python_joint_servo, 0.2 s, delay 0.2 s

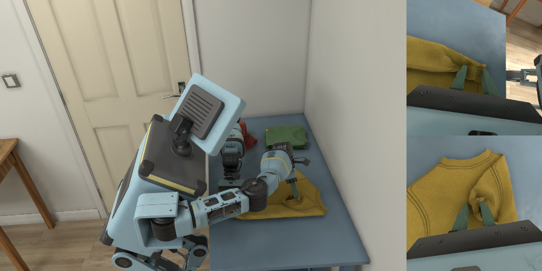R joints 121 -15 -93 52 -110 99 -112, 591 64 34, 23 -32 -92, -9 -95 31, 28. L joints 106 43 -91 141 71 -46 10, 303 2 29, -7 -71 -70, -100 1 10, 33. Torso joints 319. Base. Camera 313 -1046 1157, -7 82 -57, 99 1 -11
right.servo_j([2.114, -0.254, -1.621, 0.909, -1.921, 1.725, -1.947])
right.gripper.move(0.028)
left.servo_j([1.850, 0.755, -1.589, 2.459, 1.235, -0.804, 0.178])
left.gripper.move(0.033)
torso.move(0.319)
base.move(0.000, 0.000, 0.000)

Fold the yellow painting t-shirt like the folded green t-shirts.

right.servo_j([2.150, -0.221, -1.558, 0.974, -1.889, 1.701, -1.932])
right.gripper.move(0.031)
left.servo_j([1.965, 0.809, -1.539, 2.498, 1.415, -0.898, 0.153])
